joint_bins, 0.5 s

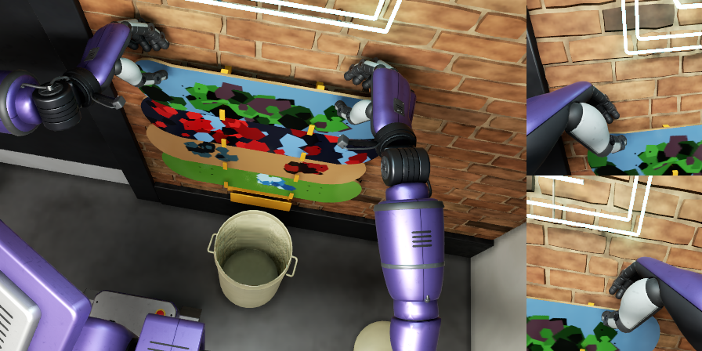R joints -15 101 37 96 102 -39 32, 818 -659 1409, 47 42 -78, 88 -22 41, 54, tips 27 42 218, 37 122 219, 7 122 219, -22 123 213, -48 127 191. L joints 109 14 -80 101 43 -78 109, 821 -148 1406, 44 -49 -75, -90 -21 -39, 53, tips 26 -42 218, 37 -121 219, 7 -122 219, -22 -123 213, -48 -127 191. Torso joints 483. Camera 78 -498 2493, 39 2 -92, 16 -99 5

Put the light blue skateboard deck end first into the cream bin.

121 113 119 141 109 142 133 59 127 134 128 128 120 128 128 120 128 128 120 128 128 125 127 114 131 115 140 108 130 143 57 128 122 128 128 136 128 128 136 128 128 136 128 127 131 128 128
